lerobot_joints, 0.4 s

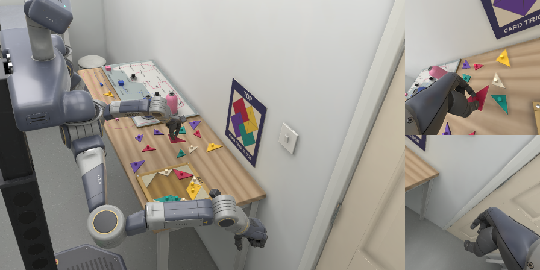R joints 87 69 -79 70 80 -58 -23, 476 -559 143, 0 0 -100, 100 0 0, 18, tips 15 24 125, 15 70 126, 7 43 74, -10 40 66, -22 39 60. L joints 16 32 -54 88 -10 -96 70, 528 125 75, 0 0 -100, -81 -59 0, 1, tips 15 -35 124, 16 -58 125, 6 -44 66, -10 -41 60, -21 -40 54. Torso joints 660. Base. Camera -54 -1153 1094, 40 71 -58, 89 -44 8
{"right_j1.pos": 87.4, "right_j2.pos": 68.8, "right_j3.pos": -78.7, "right_j4.pos": 70.5, "right_j5.pos": 80.0, "right_j6.pos": -58.4, "right_j7.pos": -23.3, "right_grip.pos": 19, "right_thumb_x.pos": 14.8, "right_thumb_y.pos": 23.7, "right_thumb_z.pos": 124.6, "right_index_x.pos": 14.8, "right_index_y.pos": 69.9, "right_index_z.pos": 125.6, "right_middle_x.pos": 6.7, "right_middle_y.pos": 43.2, "right_middle_z.pos": 74.4, "right_ring_x.pos": -10.1, "right_ring_y.pos": 40.3, "right_ring_z.pos": 65.8, "right_little_x.pos": -21.7, "right_little_y.pos": 39.1, "right_little_z.pos": 59.8, "left_j1.pos": 15.6, "left_j2.pos": 32.0, "left_j3.pos": -53.5, "left_j4.pos": 88.0, "left_j5.pos": -10.0, "left_j6.pos": -95.7, "left_j7.pos": 70.3, "left_grip.pos": 1, "left_thumb_x.pos": 15.1, "left_thumb_y.pos": -35.2, "left_thumb_z.pos": 124.2, "left_index_x.pos": 16.1, "left_index_y.pos": -58.1, "left_index_z.pos": 125.1, "left_middle_x.pos": 6.4, "left_middle_y.pos": -43.8, "left_middle_z.pos": 66.2, "left_ring_x.pos": -9.7, "left_ring_y.pos": -41.2, "left_ring_z.pos": 59.5, "left_little_x.pos": -21.5, "left_little_y.pos": -40.2, "left_little_z.pos": 53.9, "t1.pos": 660.5, "forward.pos": 0.0, "left.pos": 0.0, "turn_left.pos": 0.0}

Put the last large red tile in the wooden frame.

{"right_j1.pos": 87.4, "right_j2.pos": 68.8, "right_j3.pos": -78.7, "right_j4.pos": 70.5, "right_j5.pos": 79.9, "right_j6.pos": -58.4, "right_j7.pos": -23.3, "right_grip.pos": 18, "right_thumb_x.pos": 14.9, "right_thumb_y.pos": 23.7, "right_thumb_z.pos": 124.6, "right_index_x.pos": 14.7, "right_index_y.pos": 69.7, "right_index_z.pos": 125.6, "right_middle_x.pos": 6.6, "right_middle_y.pos": 43.1, "right_middle_z.pos": 74.5, "right_ring_x.pos": -10.1, "right_ring_y.pos": 40.3, "right_ring_z.pos": 65.4, "right_little_x.pos": -21.1, "right_little_y.pos": 38.9, "right_little_z.pos": 59.1, "left_j1.pos": 14.6, "left_j2.pos": 31.1, "left_j3.pos": -56.8, "left_j4.pos": 91.6, "left_j5.pos": -6.3, "left_j6.pos": -90.3, "left_j7.pos": 59.7, "left_grip.pos": 0, "left_thumb_x.pos": 15.3, "left_thumb_y.pos": -40.2, "left_thumb_z.pos": 122.7, "left_index_x.pos": 16.9, "left_index_y.pos": -52.6, "left_index_z.pos": 123.3, "left_middle_x.pos": 6.3, "left_middle_y.pos": -43.8, "left_middle_z.pos": 66.0, "left_ring_x.pos": -9.7, "left_ring_y.pos": -41.4, "left_ring_z.pos": 59.5, "left_little_x.pos": -21.3, "left_little_y.pos": -40.4, "left_little_z.pos": 54.2, "t1.pos": 660.6, "forward.pos": -0.2, "left.pos": 0.2, "turn_left.pos": 0.0}
